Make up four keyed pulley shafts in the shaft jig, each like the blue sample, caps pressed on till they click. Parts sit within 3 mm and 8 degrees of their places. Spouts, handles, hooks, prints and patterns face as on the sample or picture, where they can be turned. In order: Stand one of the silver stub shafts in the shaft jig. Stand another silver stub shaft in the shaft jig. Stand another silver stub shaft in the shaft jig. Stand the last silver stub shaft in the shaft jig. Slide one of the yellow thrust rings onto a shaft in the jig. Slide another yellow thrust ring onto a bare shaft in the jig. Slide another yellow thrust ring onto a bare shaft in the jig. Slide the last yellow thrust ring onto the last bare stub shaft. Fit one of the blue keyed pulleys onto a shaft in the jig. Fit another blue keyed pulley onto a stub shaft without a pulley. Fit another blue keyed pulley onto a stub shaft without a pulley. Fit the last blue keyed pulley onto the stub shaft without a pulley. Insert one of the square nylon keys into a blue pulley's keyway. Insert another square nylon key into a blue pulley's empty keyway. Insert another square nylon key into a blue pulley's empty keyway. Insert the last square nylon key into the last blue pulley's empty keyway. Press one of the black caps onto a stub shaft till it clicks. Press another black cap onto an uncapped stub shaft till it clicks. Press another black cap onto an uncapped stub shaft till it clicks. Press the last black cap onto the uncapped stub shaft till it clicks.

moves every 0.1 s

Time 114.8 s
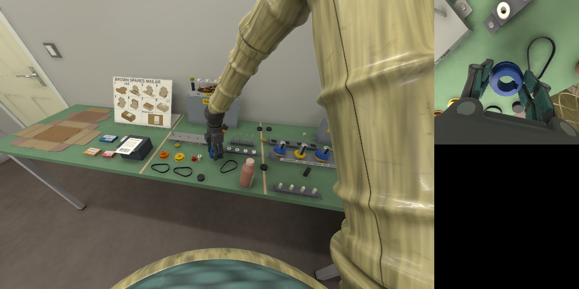C541 R496627386500600501544501410061e535478318

R531454501499505500500e528476474
R537462501500506500500e528481477
R545472502500508500500e529484481
R551484501499510500500e529490487
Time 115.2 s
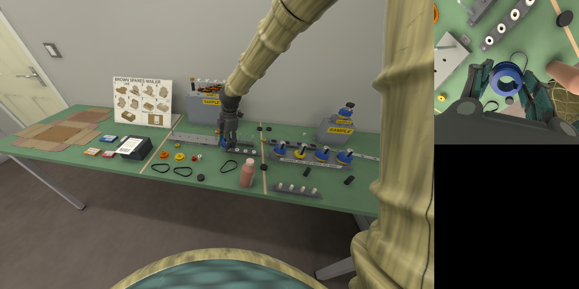C541 R513610387499600501535502406061e548469307

R555493501499510499500
R555498502500510499500
R555499502500510499500
R555500501500510499500
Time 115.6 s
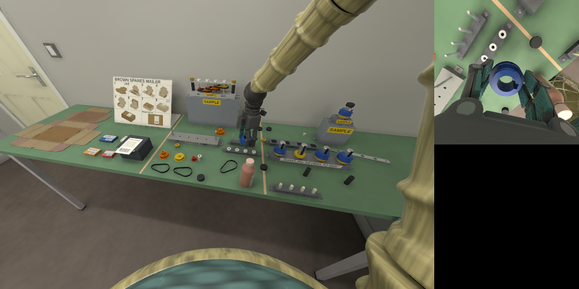C541 R537609387499600501520501402061e561467304

R555500501500510499500
R555500502500510499500
R554499502500509499500e521500495
R555499501500509499500e521501495
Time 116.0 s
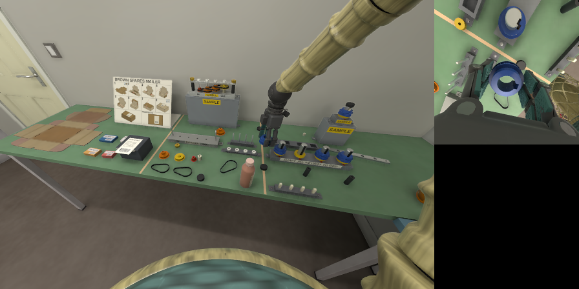C541 R561609388499600500506500400061e573468302

R555499501500510499500e522502496
R555500502500510499500e523503497
R555500502500510500500e522504497
R554500502500510500500e522505498
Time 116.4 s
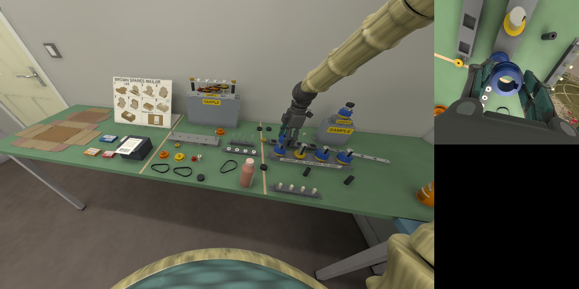C541 R585609389499600500490500400061e584469300

R553500501500510499500
R548501501501509499500
R539503501501507499500
R523506501500504499500
